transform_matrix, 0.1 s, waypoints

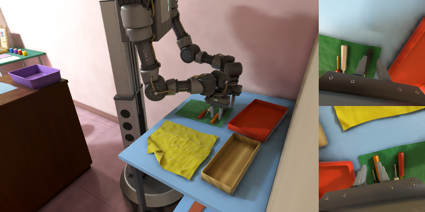R 402 -116 48, 1 1 -100, -93 37 -1, 29. L 474 25 46, -1 0 -100, 93 -38 -1, 29. Base. Camera 339 -1032 623, -22 84 -49, 97 22 -7
right matrix: -0.368 -0.930 0.008 0.402 -0.930 0.368 0.006 -0.116 -0.009 -0.006 -1.000 0.048; gripper: 0.029
left matrix: 0.377 0.926 -0.007 0.474 0.926 -0.377 -0.003 0.025 -0.006 -0.006 -1.000 0.046; gripper: 0.029
base: 0.000 0.000 0.000

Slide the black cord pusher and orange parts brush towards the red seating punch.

right matrix: -0.369 -0.929 0.002 0.388 -0.929 0.369 -0.001 -0.103 0.000 -0.002 -1.000 0.022
left matrix: 0.379 0.925 0.004 0.462 0.925 -0.379 -0.011 0.025 -0.008 0.008 -1.000 0.021; gripper: 0.028
